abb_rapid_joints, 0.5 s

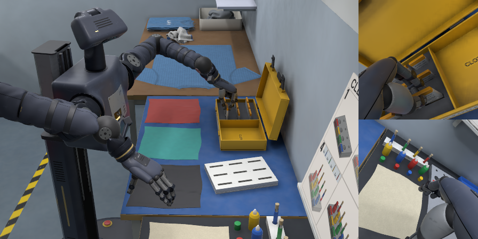R joints 30 134 -32 134 106 -35 25, 367 -395 211, 0 0 -100, 100 0 0, 96, tips 15 -12 123, 21 106 124, 4 106 125, -13 107 122, -28 104 102. L joints 49 89 -53 126 54 -67 63, 461 402 91, 2 -1 -100, -95 -31 -2, 2, tips 14 -37 125, 24 -54 126, 6 -56 125, -10 -43 56, -22 -42 51. Torso joints 584. Base. Camera 681 -1268 946, -22 85 -48, 97 25 -1
T_ROB_R: MoveAbsJ [30.1,133.9,-31.7,134.3,106.2,-34.7,25.3], vmax, fine, tool0;
T_ROB_R: g_MoveTo 96.0;
T_ROB_R: Set_thumb [14.9,-12.0,123.1];
T_ROB_R: Set_index [21.1,105.6,124.2];
T_ROB_R: Set_middle [3.9,106.3,125.3];
T_ROB_R: Set_ring [-12.5,106.7,121.6];
T_ROB_R: Set_little [-28.2,104.4,102.2];
T_ROB_L: MoveAbsJ [48.7,89.2,-52.5,126.3,54.4,-66.6,63.1], vmax, fine, tool0;
T_ROB_L: g_MoveTo 2.2;
T_ROB_L: Set_thumb [14.0,-37.4,124.9];
T_ROB_L: Set_index [23.6,-53.6,126.1];
T_ROB_L: Set_middle [5.7,-55.6,125.1];
T_ROB_L: Set_ring [-9.7,-42.9,56.0];
T_ROB_L: Set_little [-22.0,-41.8,50.5];
Set_torso [583.9];
Set_base [0.0,0.0,0.0];

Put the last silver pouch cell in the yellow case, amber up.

T_ROB_L: MoveAbsJ [47.4,88.9,-53.6,126.1,52.3,-65.2,64.6], vmax, fine, tool0;
T_ROB_L: g_MoveTo 0.0;
T_ROB_L: Set_thumb [15.6,-51.6,120.4];
T_ROB_L: Set_index [21.9,-46.0,122.9];
T_ROB_L: Set_middle [5.9,-50.2,122.6];
T_ROB_L: Set_ring [-9.9,-42.3,55.6];
T_ROB_L: Set_little [-21.7,-41.8,50.4];
